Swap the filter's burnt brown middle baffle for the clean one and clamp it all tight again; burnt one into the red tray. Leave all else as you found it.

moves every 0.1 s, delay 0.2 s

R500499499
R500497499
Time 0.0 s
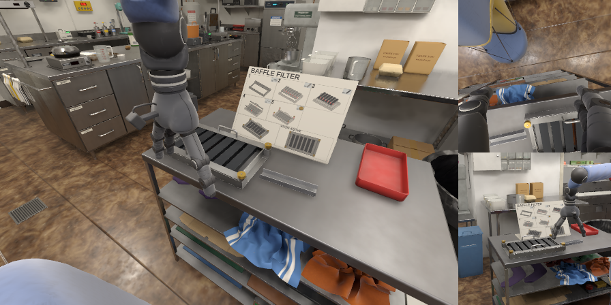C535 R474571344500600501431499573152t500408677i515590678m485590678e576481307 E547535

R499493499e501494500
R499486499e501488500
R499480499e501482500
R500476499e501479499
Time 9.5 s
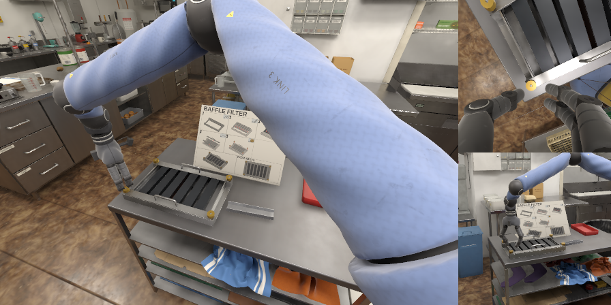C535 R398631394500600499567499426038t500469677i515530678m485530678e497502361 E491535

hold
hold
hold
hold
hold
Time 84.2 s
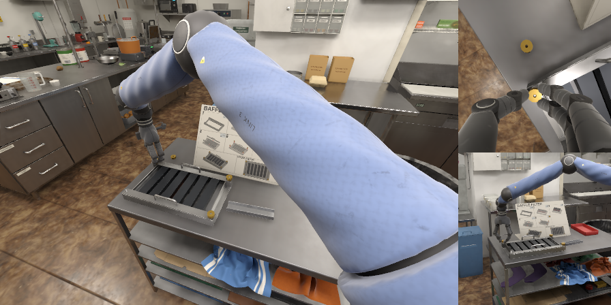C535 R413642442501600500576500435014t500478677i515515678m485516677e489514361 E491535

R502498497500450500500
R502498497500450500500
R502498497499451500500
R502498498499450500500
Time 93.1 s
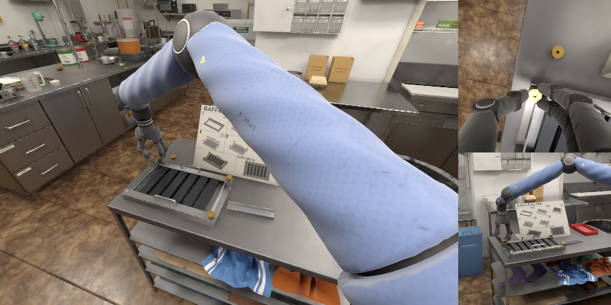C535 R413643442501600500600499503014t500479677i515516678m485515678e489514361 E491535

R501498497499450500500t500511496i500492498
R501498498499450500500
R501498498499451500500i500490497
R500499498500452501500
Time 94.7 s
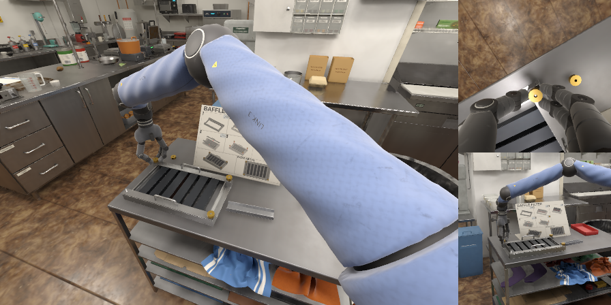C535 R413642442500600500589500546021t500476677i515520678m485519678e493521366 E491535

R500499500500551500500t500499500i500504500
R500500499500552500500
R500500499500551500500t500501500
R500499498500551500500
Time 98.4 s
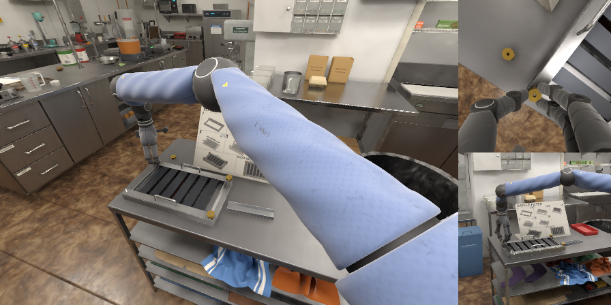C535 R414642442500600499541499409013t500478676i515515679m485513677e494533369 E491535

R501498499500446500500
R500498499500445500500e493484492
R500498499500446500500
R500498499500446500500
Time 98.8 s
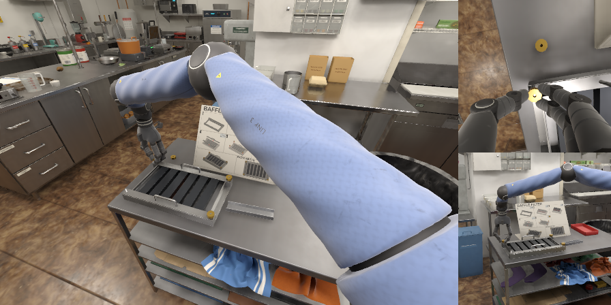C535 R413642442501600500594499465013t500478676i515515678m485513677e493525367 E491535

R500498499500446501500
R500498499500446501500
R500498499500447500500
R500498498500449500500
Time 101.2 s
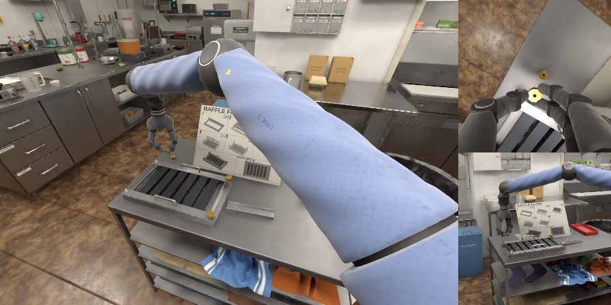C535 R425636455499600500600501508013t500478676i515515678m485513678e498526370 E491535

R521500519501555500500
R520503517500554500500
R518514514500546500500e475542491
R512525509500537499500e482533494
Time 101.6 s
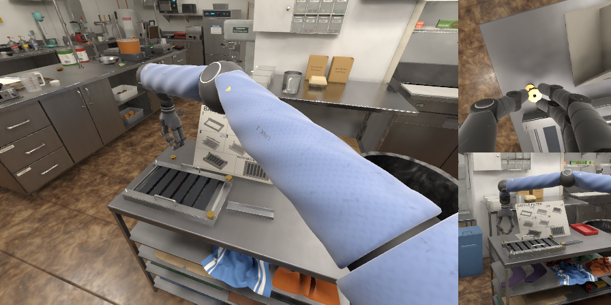C535 R434637464499600500575500434013t500478676i515515678m485513678e497537371 E491535

R510529505501523499500e496524499
R505526501501511499500e499516500
R503520498e502510502
R502514496e501507501
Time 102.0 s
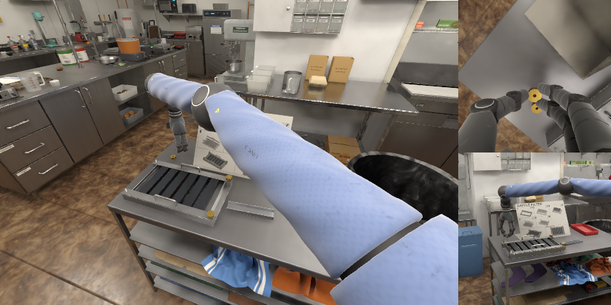C535 R439648469500600499536500407013t500478676i515515678m485513678e493549370 E491535

R501507497e501505501
R501505497e500504500
hold
hold
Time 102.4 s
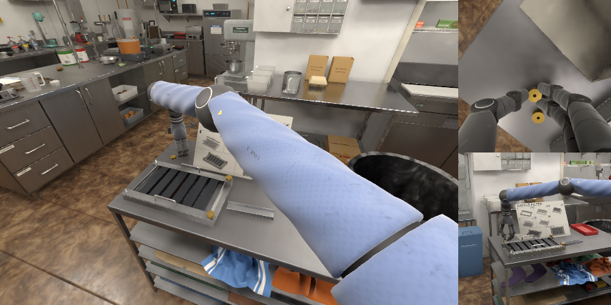C535 R439653469500600500536500407013t500478676i515515678m485513678e494549371 E491535

hold
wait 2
R501499496500501500500
hold
hold
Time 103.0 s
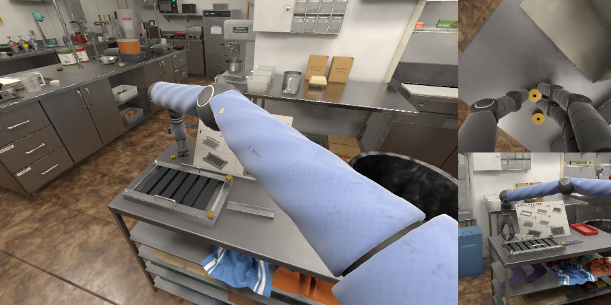C535 R439653469500600500535500407013t500478676i515515678m485513678e495549372 E491535

hold
Rt500505498i500494498m500497499
Rt500501500i500499500m500499500
Rt500499500i500502500m500502500
Rt500498500i500503500m500503500
Rt500497500i500504500m500504500
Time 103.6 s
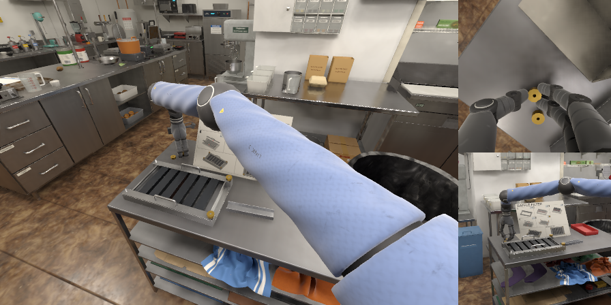C535 R439653468500600500535500406015t500477676i515515678m485514678e495549372 E491535

Rt500493500i500511500m500512500
Rt500493500i500512500
Rt500497500i500512500m500508500
Rt500502500i500508500
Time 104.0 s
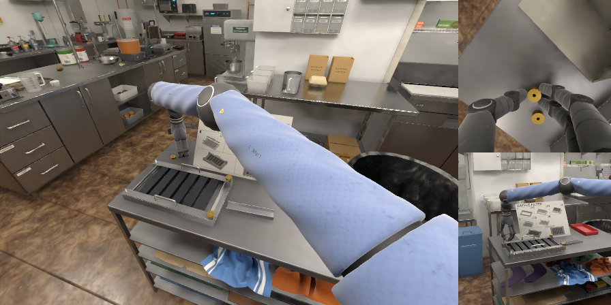C535 R439653468500600500535500406027t500472676i515522678m485521678e495549372 E491535

Rt500503500
hold
R501498496i500500499
Ri500499500
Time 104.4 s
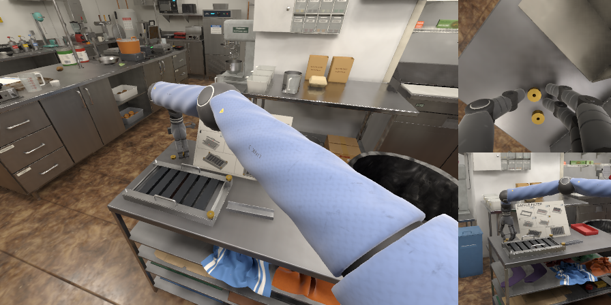C535 R439653468500600500535500406034t500472676i515531678m485526678e495549372 E491535

Ri500497500
R502495497i500496500
R501487497i500496500
R501480498
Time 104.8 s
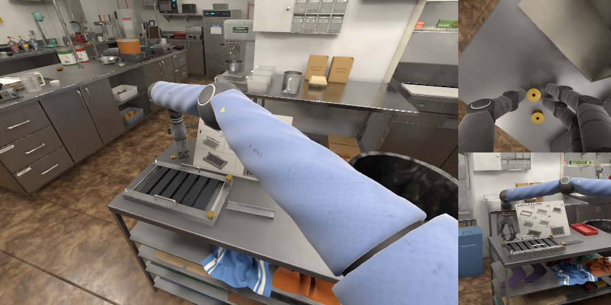C535 R439653468500600500535500406034t500472676i515530678m485526678e495548372 E491535

R501475497
R502474496
R502473495500501500500
R503474493500504500500e503483499
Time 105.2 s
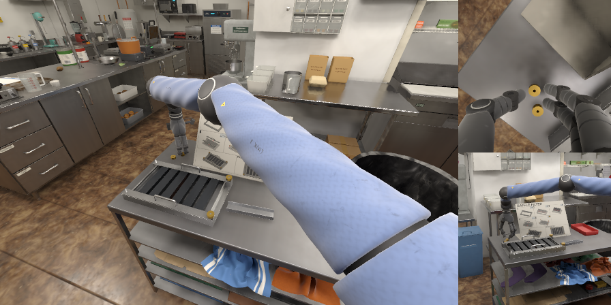C535 R439645468500600500535500406032t500472676i515527678m485526678e496541372 E491535

R505473491500508500500e509479501
R509475485500516500500e523478506
R513479476499527500500e537480510
R517486469499535501500
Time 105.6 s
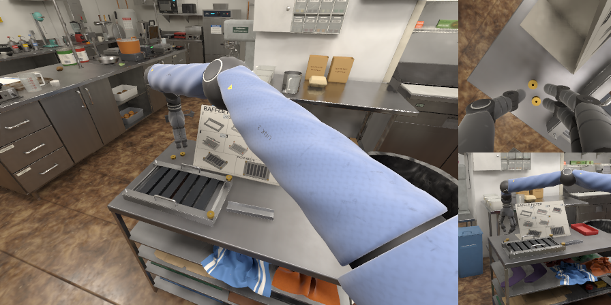C535 R440634466500600501527501404032t500472676i515526678m485526678e505530373 E491535

R518492466499539501500
R518498465498540500500
R516501465498540500500
R515502464498541500500e540507508
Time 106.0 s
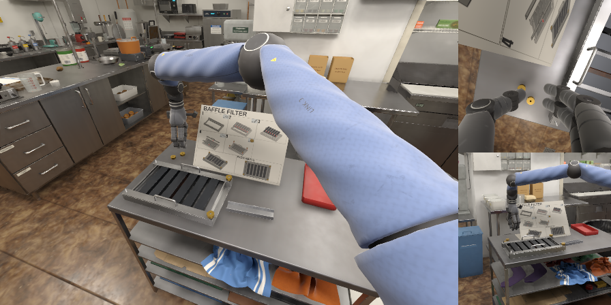C535 R446628455500600501478501403032t500472676i515526678m485526678e528524379 E491535

R517501464498542500500
R518500466499541500500
R519501467499541500500
R522501469498542500500
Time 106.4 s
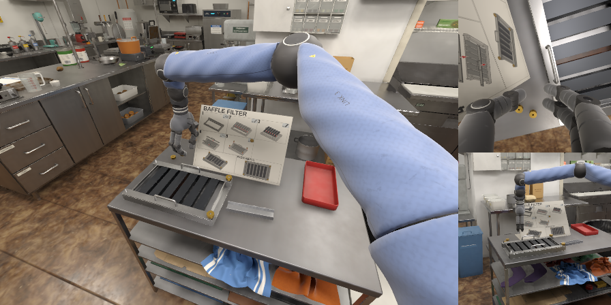C535 R453628442500600501432501426032t500472676i515526678m485526678e542525382 E491535

R524500471498543500500e536510502
R527500474498544500500e535504500
R530499478499543500500e533497498
R534500481498543500500e534493496
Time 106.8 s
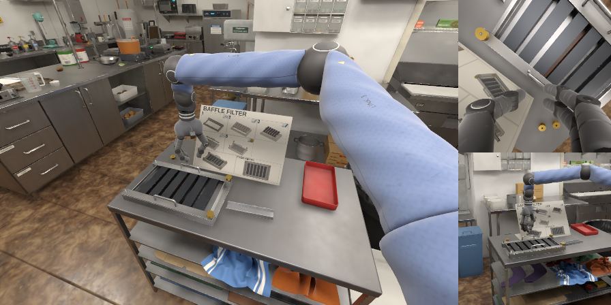C535 R462628430500600501402500478032t500472676i515526678m485526678e559529383 E491535

R535500482498543500500e534485493
R536500483499544500500e534489493
R535498483499543500500e536499494
R536499483499543500500e536496492
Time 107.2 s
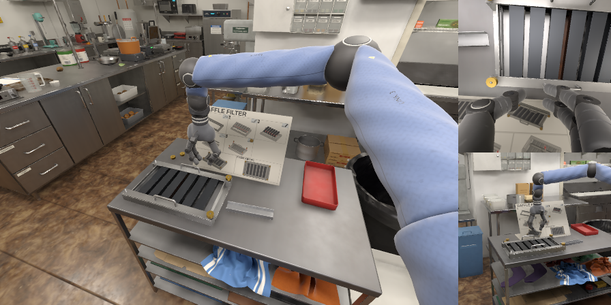C535 R475628422500600501408499540032t500472676i515526678m485526678e574525381 E491535

R537500483499544500500e536493490
R534504485499541500500e530488489
R530512486499536500500e521486490
R519516491499525500500e512489493
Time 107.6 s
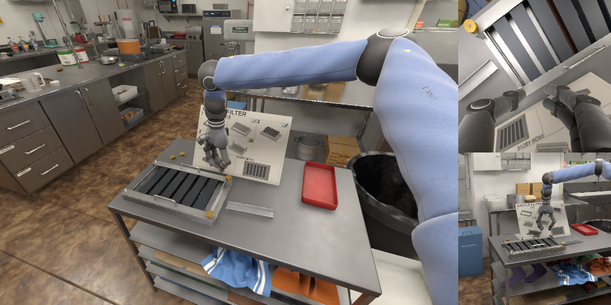C535 R492629415499600501456499590032t500472676i515526678m485526678e593520376 E491535

R510517495499513500500e505502499
R502513498e501508502
R500508498
R500503498
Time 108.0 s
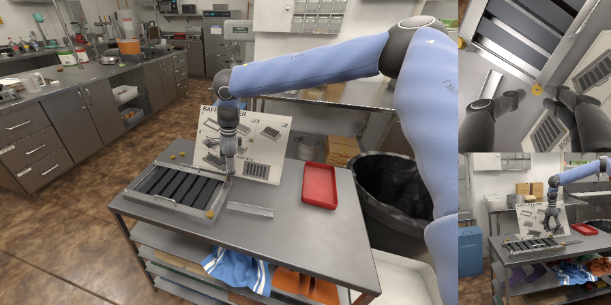C535 R499636412500600500485500599032t500472676i515526678m485526678e596518375 E491535

hold
R499499499
hold
hold
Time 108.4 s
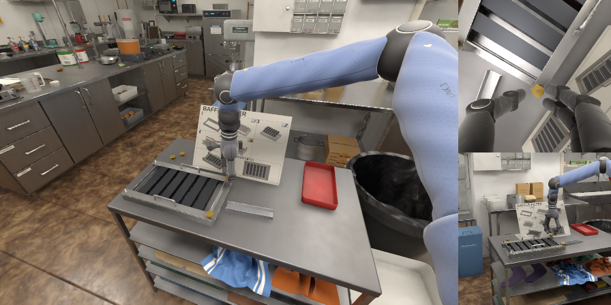C535 R500637412500600500485500599032t500472676i515526678m485526678e596519375 E491535

hold
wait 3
R498498500
R498498501
R498498500
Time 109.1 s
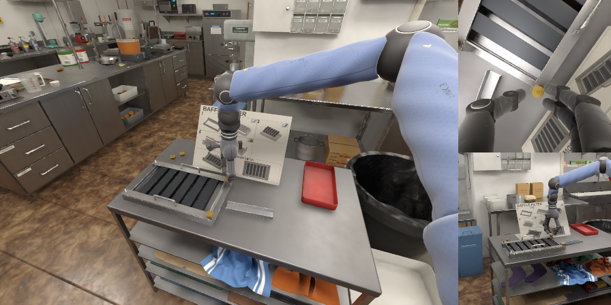C535 R499637412500600500485500599032t500472676i515526678m485526678e596519375 E491535

hold
hold
hold
R499502501500505499500
R499505504500509499500
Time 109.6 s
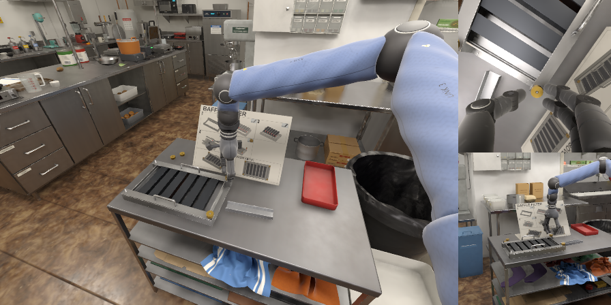C535 R499637412500600500485500599032t500472676i515526678m485526678e596519375 E491535

R499508503500507500500
R499508501
R500506499
R499502499
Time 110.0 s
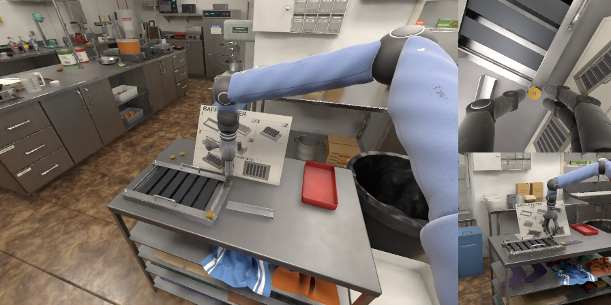C535 R499640414500600500494500600032t500472676i515526678m485526678e595521376 E491535

R499500498
hold
hold
hold
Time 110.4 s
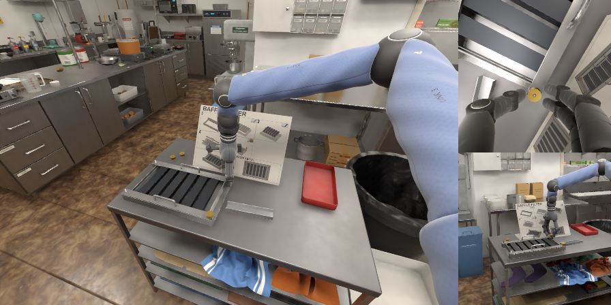C535 R499642413500600500494500600032t500472676i515526678m485526678e595522376 E491535

Rt500505500i500496500m500495500
R499499498
R499499498501499500500i500496500
Rt500504500i500496500m500495500
R499498499500498500500t500504500i500496500m500495500
R499498499500497499500t500499500i500496500m500495500
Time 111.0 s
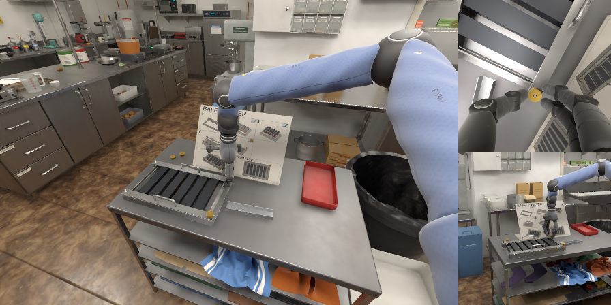C535 R499642413500600500493500600023t500477676i515523678m485522678e595522376 E491535

R499499499500495499500t500499500i500496500m500495500
R499499499500491500500i500496500m500495500
R500499499500479500500i500496500m500501500e499495499
R500498499500466500500i500496500m500501500
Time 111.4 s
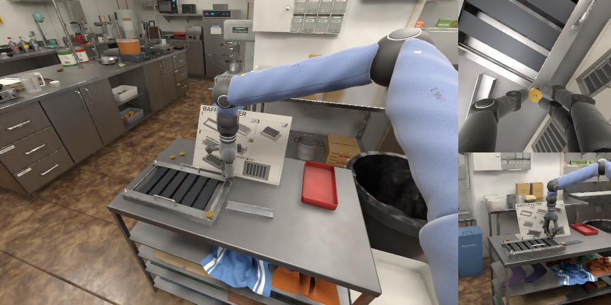C535 R499642413501600500488500599019t500477677i515518678m485517678e594522376 E491535

R499498498500456500500t500504499i500498499m500497499e496489498
R499499498500450501500t500512496i500493497m500490497
R499498499500448501500t500518493i500487494m500484494e496486497
R500499499500449500500t500520492i500485494m500483493
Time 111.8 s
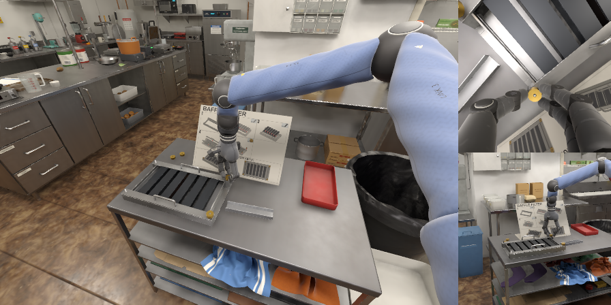C535 R499642413500600500439500580018t500477677i515517678m485517678e593517375 E491535

R499498498501448500500
R499498498500448500500m500484494e494489498
R500498499500448500500i500487495
R499498499500448500500e492485497
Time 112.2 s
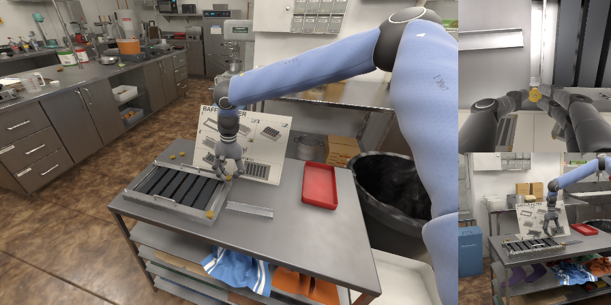C535 R499642413500600501401500517014t500478676i515515677m485515678e591511374 E491535

R499498498500448501500
R500498498500448500500e491485496
R500498499500448500500
R500498498500449500500e489485496
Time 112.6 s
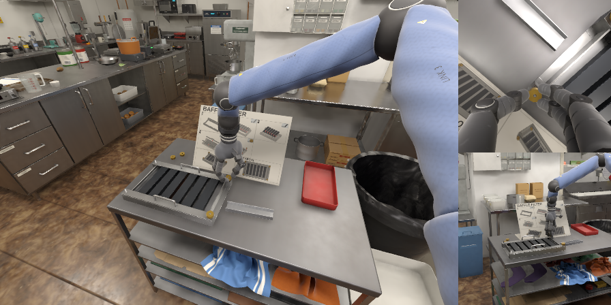C535 R499642413499600500417499445014t500478676i515515677m485515678e587504372 E491535

R500498498500448500500
R500498498501449500500e488485496
R500498498500448500500
R500498498500448500500e486485496
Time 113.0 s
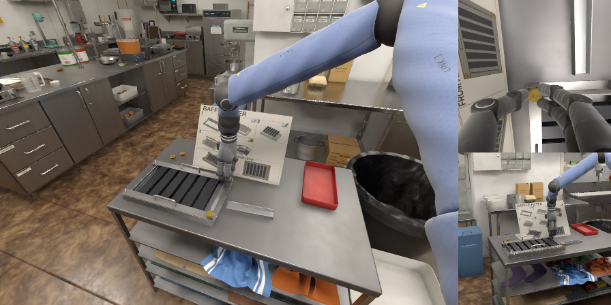C535 R499642413500600499477499403014t500478676i515515677m485515678e583497370 E491535

R500498498500448500500
R501498498500449500500e486485495
R501497498500449500500
R501497499500448500500e484485494
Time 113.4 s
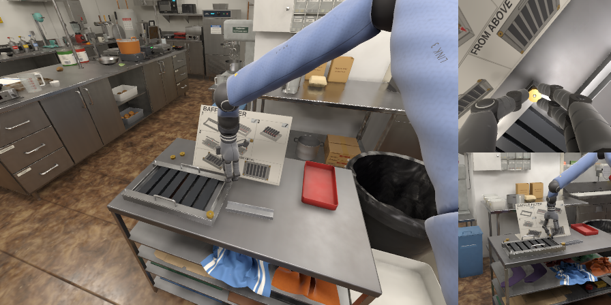C535 R499642413500600499541500409014t500478676i515514677m485515678e578492368 E491535

R501498499500448500500
R501497499500448501500e482485493
R501497499500448501500
R501497499501450500500e486490496
